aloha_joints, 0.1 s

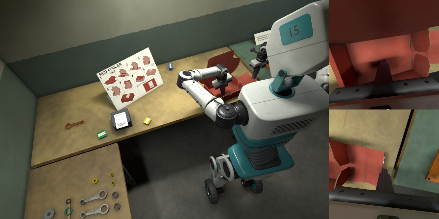R joints 99 36 -119 81 -80 69 -151, 534 -248 844, 1 -2 -100, 21 -98 2, 0. L joints 86 23 -106 93 -93 59 -98, 466 20 815, 6 -24 -97, 20 -95 24, 0. Torso joints 355. Base. Camera -380 553 1895, 60 -6 -80, -20 -98 -7
[1.501, 0.408, -1.843, 1.623, -1.621, 1.030, -1.711, 0.00, 1.721, 0.628, -2.071, 1.406, -1.391, 1.203, -2.636, 0.00, 0.355, 0.000, 0.000, 0.000]

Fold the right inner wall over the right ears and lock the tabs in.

[1.476, 0.398, -1.856, 1.600, -1.630, 1.013, -1.722, 0.00, 1.745, 0.611, -2.057, 1.416, -1.332, 1.209, -2.638, 0.00, 0.354, 0.000, 0.000, 0.000]
